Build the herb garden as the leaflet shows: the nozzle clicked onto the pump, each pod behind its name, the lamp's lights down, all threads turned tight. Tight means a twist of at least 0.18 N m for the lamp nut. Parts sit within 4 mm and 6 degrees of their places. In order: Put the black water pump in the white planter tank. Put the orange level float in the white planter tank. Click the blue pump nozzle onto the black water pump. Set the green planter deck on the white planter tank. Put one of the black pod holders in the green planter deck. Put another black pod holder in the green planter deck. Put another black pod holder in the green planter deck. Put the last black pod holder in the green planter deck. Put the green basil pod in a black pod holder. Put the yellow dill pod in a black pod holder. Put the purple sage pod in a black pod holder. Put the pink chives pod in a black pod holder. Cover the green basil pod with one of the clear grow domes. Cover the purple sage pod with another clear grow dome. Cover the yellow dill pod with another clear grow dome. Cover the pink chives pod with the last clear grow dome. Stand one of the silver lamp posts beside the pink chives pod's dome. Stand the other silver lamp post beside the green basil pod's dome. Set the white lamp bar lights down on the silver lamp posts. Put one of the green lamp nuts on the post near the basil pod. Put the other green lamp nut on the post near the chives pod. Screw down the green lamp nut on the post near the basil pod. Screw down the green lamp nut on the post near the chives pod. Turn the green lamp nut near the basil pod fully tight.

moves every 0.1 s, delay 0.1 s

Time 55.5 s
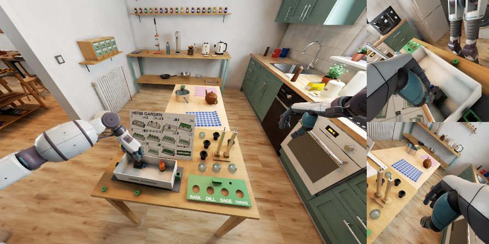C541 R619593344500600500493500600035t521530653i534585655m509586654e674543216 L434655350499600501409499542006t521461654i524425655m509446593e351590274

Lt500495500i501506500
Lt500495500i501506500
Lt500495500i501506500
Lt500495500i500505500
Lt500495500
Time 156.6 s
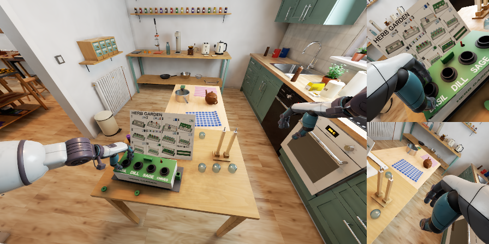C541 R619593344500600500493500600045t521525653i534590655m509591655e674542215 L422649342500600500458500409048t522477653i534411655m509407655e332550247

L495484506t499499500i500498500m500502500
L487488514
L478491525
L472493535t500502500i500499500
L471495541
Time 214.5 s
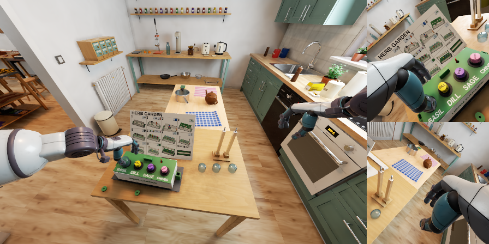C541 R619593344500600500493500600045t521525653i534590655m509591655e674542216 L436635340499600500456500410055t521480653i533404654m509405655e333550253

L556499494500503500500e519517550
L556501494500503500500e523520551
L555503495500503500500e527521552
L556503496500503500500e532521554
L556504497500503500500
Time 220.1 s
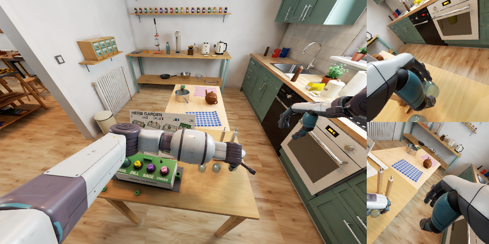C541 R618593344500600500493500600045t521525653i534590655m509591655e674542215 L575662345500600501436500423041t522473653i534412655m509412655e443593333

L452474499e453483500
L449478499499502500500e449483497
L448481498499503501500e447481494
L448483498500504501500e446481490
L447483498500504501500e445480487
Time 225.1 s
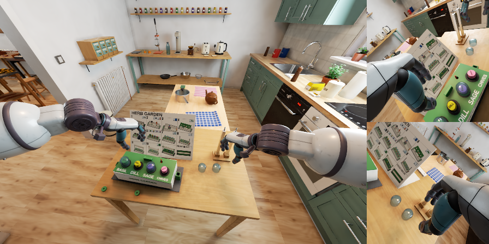C541 R559633339500600499468501595059t521518653i534598655m509598655e665555256 L441614349500600501439500421052t521478653i534406655m510406655e335546258

R454533508e473527543 L472471529500484501500
R457533509e471528540 L473469530501485501500
R463535508500500500500e472528533 L475471530501488501500
R471534507e475527524 L477475527501490501500
R484529504e484521512 L483481521
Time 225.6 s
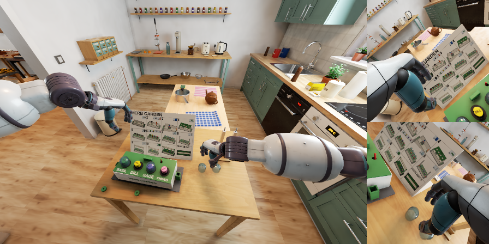C541 R534652343500600499465501594059t521518653i534598655m509598655e648571280 L425596365500600501465500406052t521478653i534406655m510406655e335543259

R495524501e493515503 L489490513500498500500
R500513499 L494496506
R501503500
hold
L500501500
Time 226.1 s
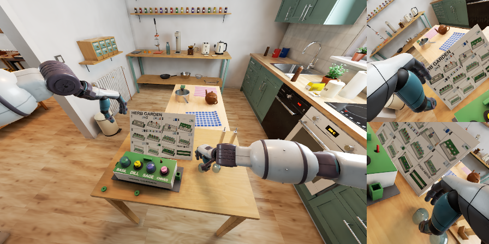C541 R531660344500600499465501594059t521518653i534598655m509598655e646575281 L420592371500600501468500405052t521478653i534406655m510406655e335543260

hold
hold
R501507500
R501514501
R501519500
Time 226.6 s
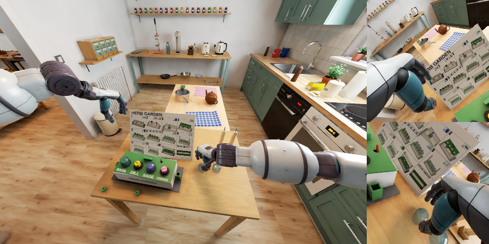C541 R531661344500600499465500594059t521518653i534598655m509598655e646576281 L420592371499600501468500405052t521478653i534406655m510406655e335543260

R501518501
R501517500
R500514500e497505501
R499508500
hold
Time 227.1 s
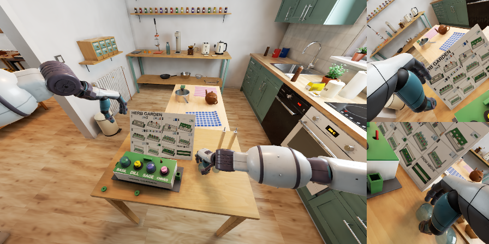C541 R531670344500600499465501594059t521518653i534598655m509598655e645581280 L420592371499600501468500405052t521478653i534406655m510406655e335543260

hold
hold
Rt500506500i500496500m500496500
Rt500508500i500495500m500494500
Ri500494500m500494500
Rt500505500i500494500m500494500
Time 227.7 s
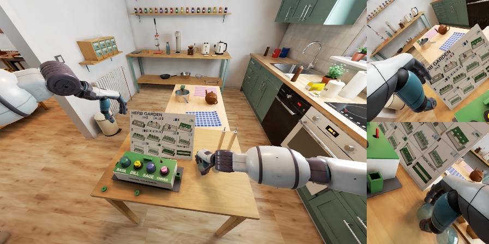C541 R531671344500600499465500594047t521525653i534593655m509592655e645581280 L420592371499600501468500405052t521478653i534406655m510406655e335543260

Rt500504500i500494500m500494500
Rt500504500i500494500m500494500
Rt500499500i500499500m500494500
Rt500504499i500498499m500498499
Rt501508498i500496499m500498498
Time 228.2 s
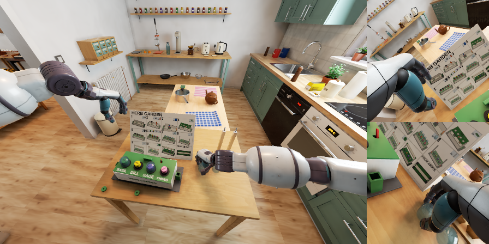C541 R531670344500600499465500594041t521525654i534588655m509586655e645581280 L420592371499600501468500405052t521478653i534406655m510406655e335543260

Rt500507499i500497500m500500499
R500495500m500499499
R500485500i499497499m500498499
R495473500
R485463498e496485512
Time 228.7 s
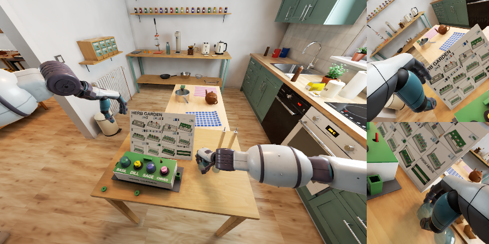C541 R530664344500600500465500594040t521527653i534588655m509587654e645578280 L420592371499600501468500405052t521478653i534406655m510406655e335543260

R473461496e488486520
R463462495t501506499e480490527
R457466495t501507499m500497500e473495531
R454470494i500496500e468497534
R452472495t501507499e463497535
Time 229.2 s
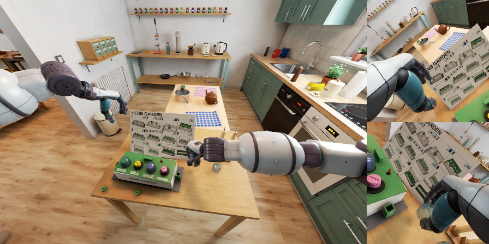C541 R511646342500600499465500594040t521527653i534588655m509587655e634574295 L420592371499600501468500405052t521478653i534406655m510406655e335543260

R451475494e460498535
R450478494i499496499e456499534
R449479494e453499532
R448481495e450499530
R447484495e448499528
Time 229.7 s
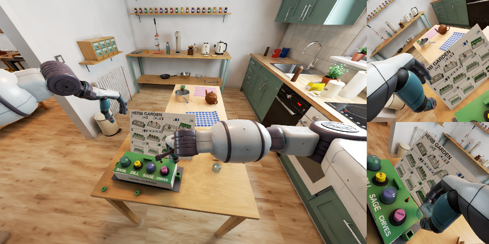C541 R485634339500600499465501594040t522527653i534588655m509587655e611573312 L420592371499600501468500405052t521478653i534406655m510406655e335543260

R447487495e446500525
R446488495501500500500e445500522
R446492496e444502519
R445496496e444504515
R448503497e447506511
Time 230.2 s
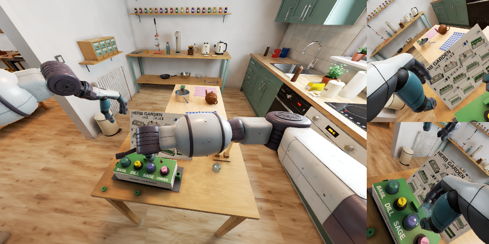C541 R459629337500600500465501594040t522527653i534588655m509587655e587573322 L420592371499600501468500405052t521478653i534406655m510406655e335543260

R454511498e453508506
R467519499
R484520500
R497516500
R502508500
